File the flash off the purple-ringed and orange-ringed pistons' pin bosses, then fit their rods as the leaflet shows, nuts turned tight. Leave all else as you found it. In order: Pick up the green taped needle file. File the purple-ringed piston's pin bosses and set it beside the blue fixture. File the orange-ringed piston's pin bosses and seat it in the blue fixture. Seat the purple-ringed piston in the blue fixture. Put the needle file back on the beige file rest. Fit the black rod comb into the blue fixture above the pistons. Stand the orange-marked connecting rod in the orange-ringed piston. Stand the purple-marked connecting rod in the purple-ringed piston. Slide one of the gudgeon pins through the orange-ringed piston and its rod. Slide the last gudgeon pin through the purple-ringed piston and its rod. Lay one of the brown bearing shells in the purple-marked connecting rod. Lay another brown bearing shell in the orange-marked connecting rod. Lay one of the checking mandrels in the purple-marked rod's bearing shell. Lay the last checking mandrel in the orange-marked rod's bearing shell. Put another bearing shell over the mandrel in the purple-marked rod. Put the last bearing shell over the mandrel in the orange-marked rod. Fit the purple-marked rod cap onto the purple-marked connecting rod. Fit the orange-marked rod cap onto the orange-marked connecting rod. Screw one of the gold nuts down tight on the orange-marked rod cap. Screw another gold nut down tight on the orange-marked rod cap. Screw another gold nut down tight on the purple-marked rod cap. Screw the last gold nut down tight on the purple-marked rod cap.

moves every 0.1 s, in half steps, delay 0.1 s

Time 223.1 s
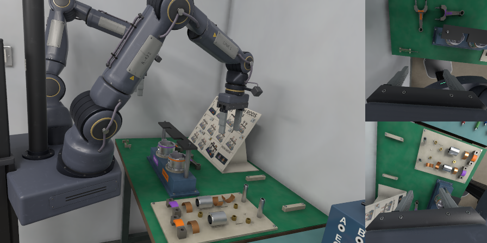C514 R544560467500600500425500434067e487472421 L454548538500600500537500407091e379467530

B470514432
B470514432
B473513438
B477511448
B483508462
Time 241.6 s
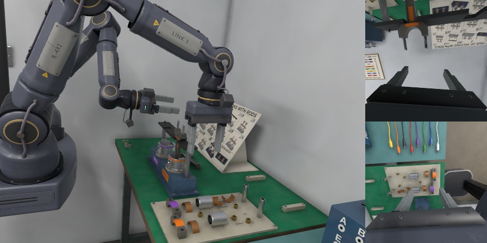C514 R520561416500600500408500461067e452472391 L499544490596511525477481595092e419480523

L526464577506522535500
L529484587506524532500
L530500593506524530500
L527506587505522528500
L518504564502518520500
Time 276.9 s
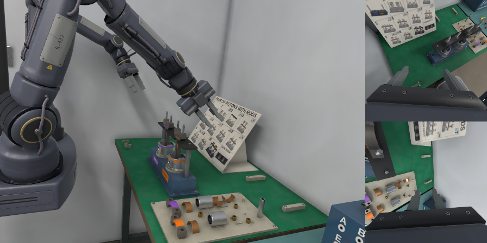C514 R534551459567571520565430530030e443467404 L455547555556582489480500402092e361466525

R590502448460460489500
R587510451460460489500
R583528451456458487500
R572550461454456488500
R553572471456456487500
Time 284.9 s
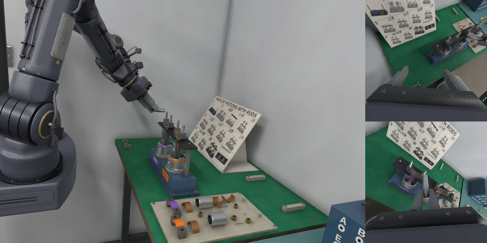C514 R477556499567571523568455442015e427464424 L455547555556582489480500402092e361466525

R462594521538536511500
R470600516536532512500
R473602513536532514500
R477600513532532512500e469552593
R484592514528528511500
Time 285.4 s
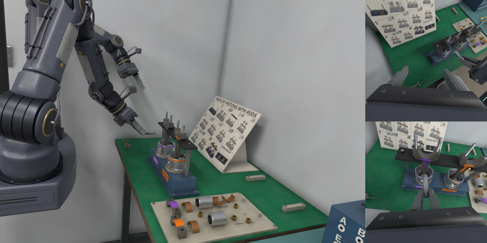C514 R468583505566571525547487413015e420473448 L455547555556582489480500402092e361466525

R502576514521520507500
R520558512513510504500
R521530505
R510510501
hold
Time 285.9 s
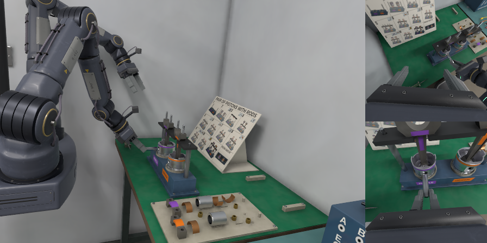C514 R470599508565571526537500407015e419486464 L455547555556582489480500402092e361466525

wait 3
R500498498
hold
hold
R502498498
R506498499502500498500
R508498499
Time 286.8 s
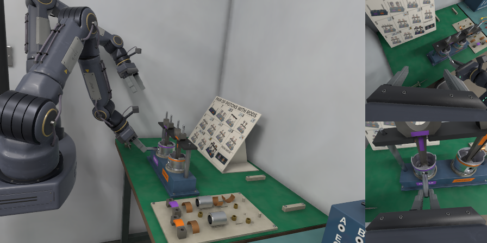C514 R471599508565571526537500407015e419486464 L455547555556582489480500402092e361466525

R510498501
R510498501
R508498501
R508498501500498498500
R508498503
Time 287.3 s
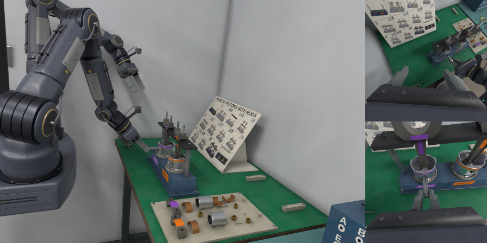C514 R473599509566571526537500407015e421486465 L455547555556582489480500402092e361466525

R508498503
R508498501
R508498501
R510498501
R510498501
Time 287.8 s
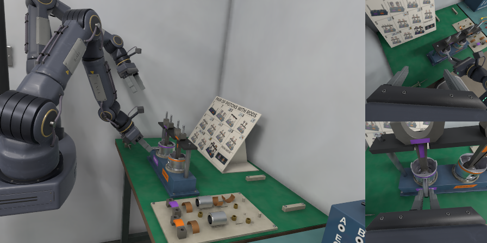C514 R476599510566570526537500407015e422487465 L455547555556582489480500402092e361466525

R510498503
R508498503
R508498501
R508498501
R510498501
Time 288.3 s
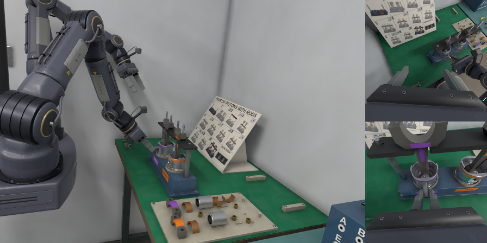C514 R479599511566570526537500407015e424488465 L455547555556582489480500402092e360466525

R510498501
R510498501
R508498501
hold
hold
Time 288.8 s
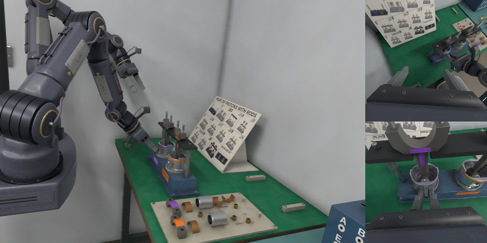C514 R482599512566570526538500407015e425488466 L455547555556582489480500402092e360466525

R500498498500502500510
R500498498500502500509
hold
hold
R498498496
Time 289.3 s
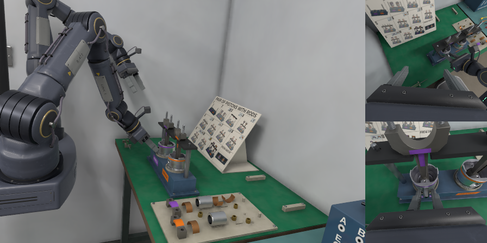C514 R482599512566570526537500407025e426488466 L455547555556582489480500402092e361466525

R483498492e486498500
R464498484e474494499
R459502493
R467506510
R482506518
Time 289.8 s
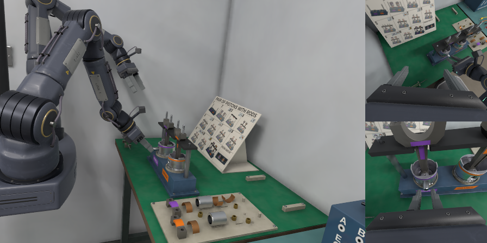C514 R476599511566570526537500407024e421487466 L455547555556582489480500402092e360466524

R496502515
R503500506
hold
hold
hold
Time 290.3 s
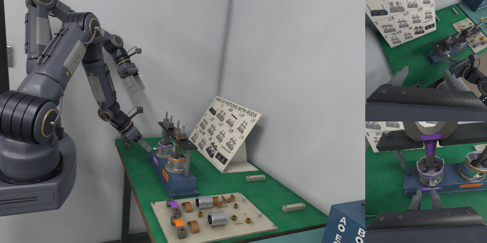C514 R474600514566570526537499407024e421489467 L455547555556582489480500402092e361466525

R502498500502498500500
R506498503
R508500503500498500500
R508500501
R508498501
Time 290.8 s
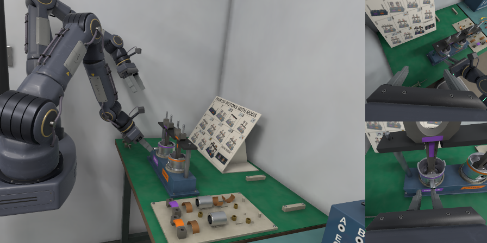C514 R476601515566570527538500408024e422489467 L455547555556582489480500402092e361466525

R508498501
R508498501
R508498501
R508498501
R508498503
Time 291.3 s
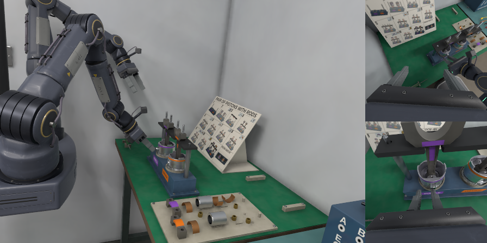C514 R478600516566570527538500408024e423490468 L455547555556582489480500402092e360466525

R508498503
R508498501
R508498501
R508498501
R506500499
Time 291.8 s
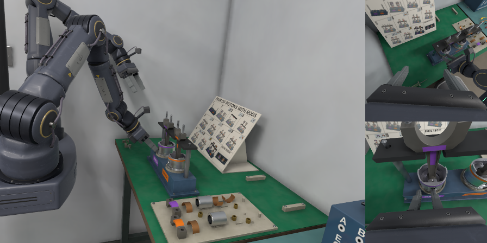C514 R481600517566570527538500408024e425490468 L455547555556582489480500402092e360466525

hold
R500498498
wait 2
R491498495
R479498491
R472498487
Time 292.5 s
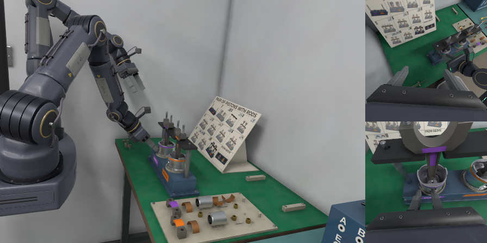C514 R481600517566570527538500408024e425490468 L455547555556582489480500402092e360466525

R474498487
R483498492
hold
hold
R497466492500488500510e495472474
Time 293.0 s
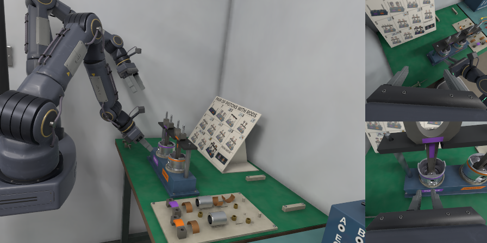C514 R476600515566570527538500408024e422489467 L455547555556582489480500402092e361466525

R495430489500474502500e499442442
R500408488500460502500
R513400488498450500500
R519396488497444494500
R517394490500442488500
